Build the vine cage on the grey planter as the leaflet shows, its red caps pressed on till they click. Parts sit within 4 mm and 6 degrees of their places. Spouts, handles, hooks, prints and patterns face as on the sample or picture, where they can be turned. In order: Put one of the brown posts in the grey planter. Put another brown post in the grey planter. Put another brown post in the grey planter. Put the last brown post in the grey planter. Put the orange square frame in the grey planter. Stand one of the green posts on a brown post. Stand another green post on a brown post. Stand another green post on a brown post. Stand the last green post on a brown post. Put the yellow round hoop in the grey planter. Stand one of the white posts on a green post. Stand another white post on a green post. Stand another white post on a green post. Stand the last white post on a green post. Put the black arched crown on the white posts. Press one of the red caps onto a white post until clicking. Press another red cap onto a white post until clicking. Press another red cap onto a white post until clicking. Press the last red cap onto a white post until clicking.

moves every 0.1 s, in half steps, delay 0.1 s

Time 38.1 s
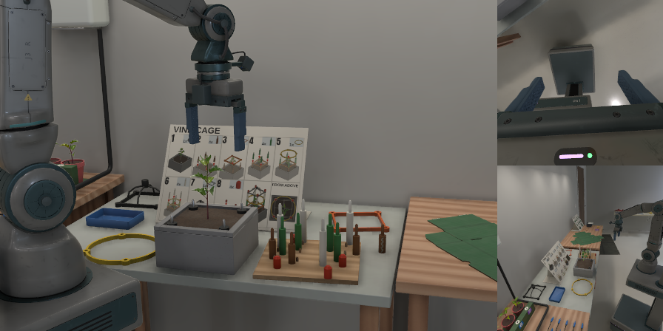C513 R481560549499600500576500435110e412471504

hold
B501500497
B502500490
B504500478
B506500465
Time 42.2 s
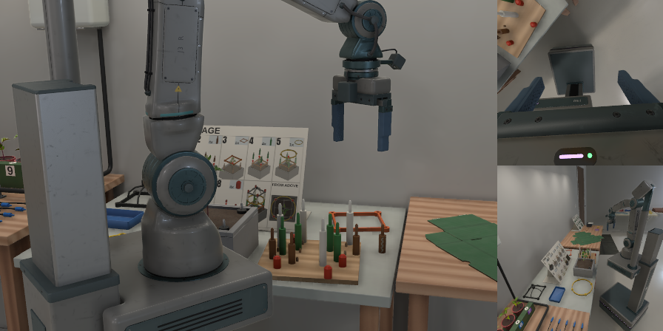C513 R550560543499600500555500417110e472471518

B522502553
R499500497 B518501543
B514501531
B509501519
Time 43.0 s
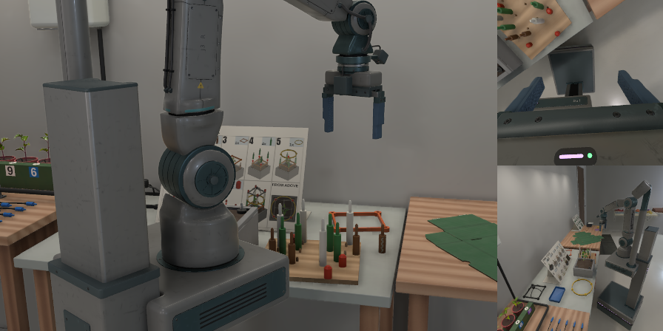C513 R551560568499600500570500429110e479471529

hold
hold
R500504500
R500516500e500516500
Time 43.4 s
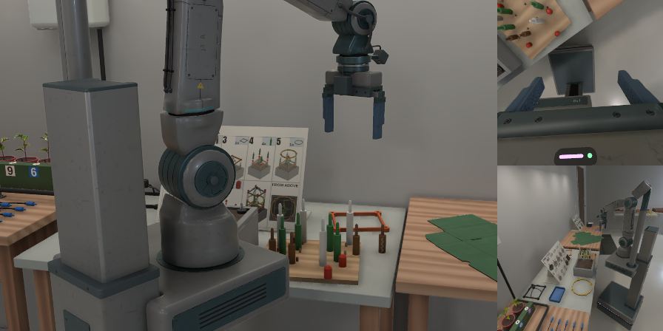C513 R551560568499600500570500429110e479471529

R500532500e500534500
R500546500e500546500
R500554500e502546501
R500554500e503546502
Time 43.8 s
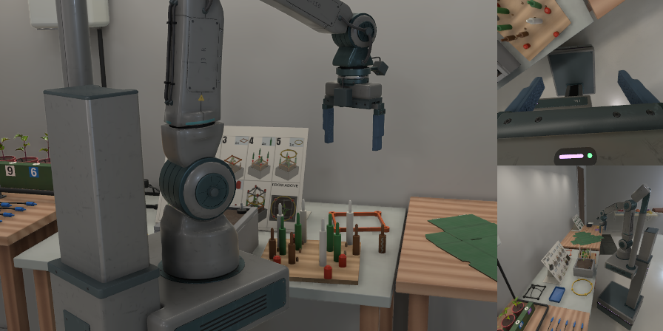C513 R551567568499600500570500429110e479476529

R500548500e502544501
R500540500e500544500
R500530500e495544497
R500514500
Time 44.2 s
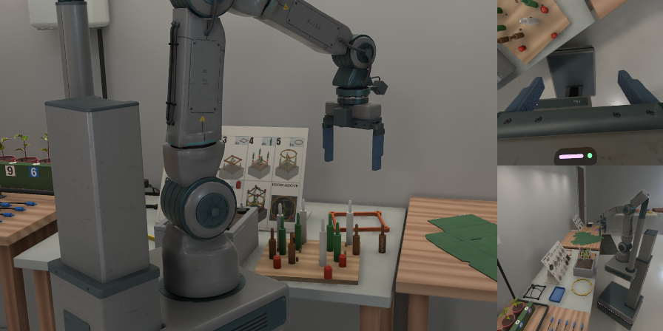C513 R551576568499600500570500429110e479486529

hold
hold
hold
hold
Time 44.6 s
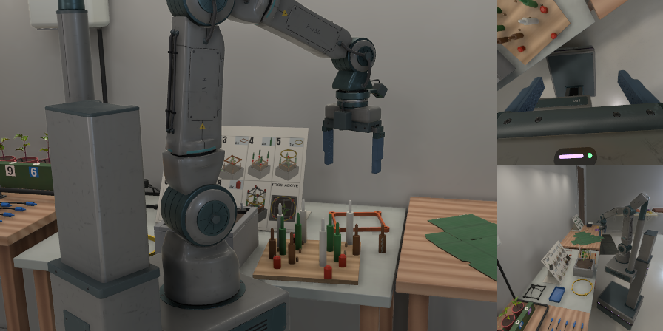C513 R551578568499600500570500429110e479489529

hold
hold
hold
hold
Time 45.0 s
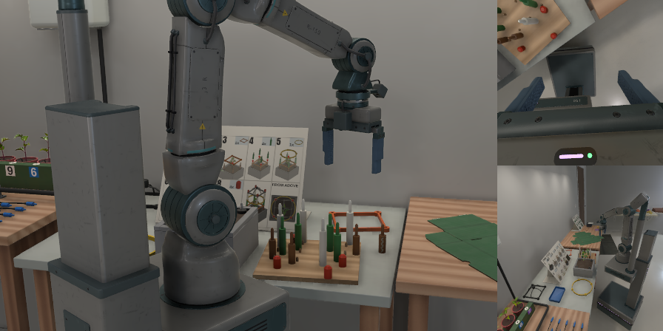C513 R551578568499600500570500429110e479489529

hold
hold
hold
hold
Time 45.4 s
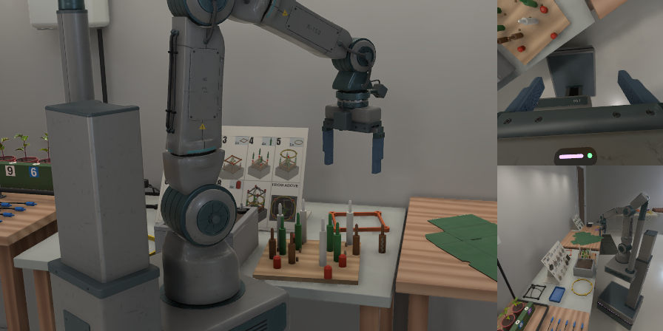C513 R551578568499600500570500429110e479489529

hold
hold
hold
hold
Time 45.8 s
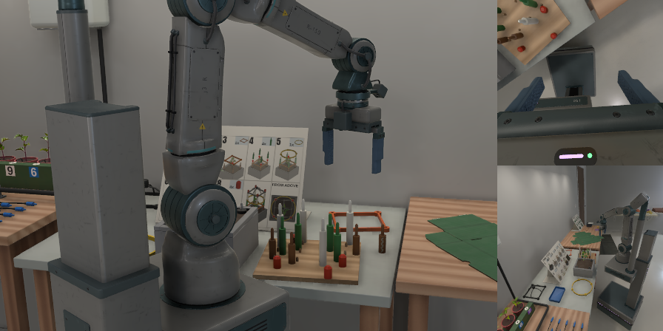C513 R551578568499600500570500429110e479489529

hold
hold
hold
hold
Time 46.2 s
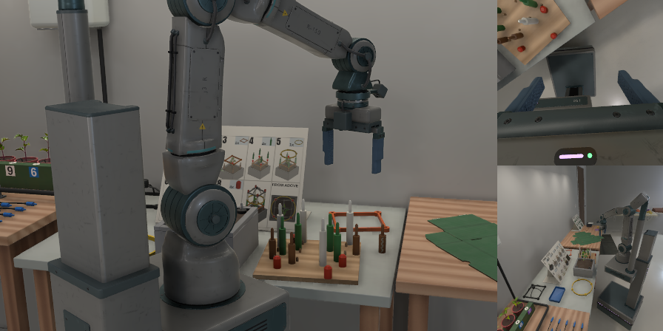C513 R551578568499600500570500429110e479489529

hold
hold
hold
hold
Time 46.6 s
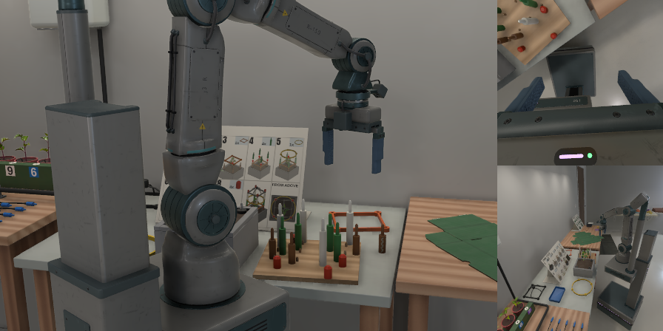C513 R551578568499600500570500429110e479489529

hold
hold
hold
R492510509
